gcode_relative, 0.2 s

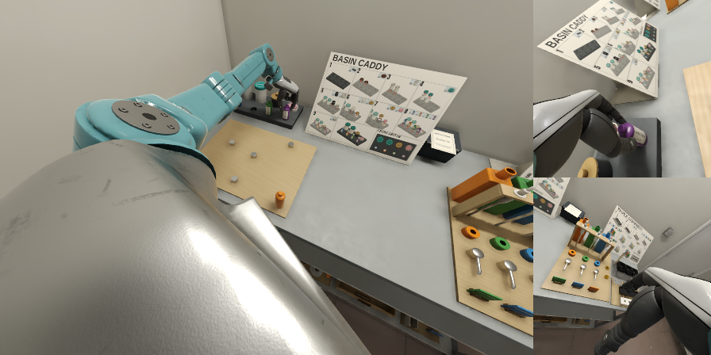R 461 -391 261, 0 -1 -100, 100 0 0, 96, tips 15 -12 123, 21 106 124, 4 106 125. L 563 572 78, 0 1 -100, -95 32 1, 15, tips 16 -25 124, 15 -65 126, 6 -45 62. Base. Camera 106 59 538, 32 47 -82, 83 -56 0

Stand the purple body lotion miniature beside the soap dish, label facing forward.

T2 G91 G1 X-0.1 Y-0.1 Z-3.3 A0.0 B0.0 C0.0 S0.3
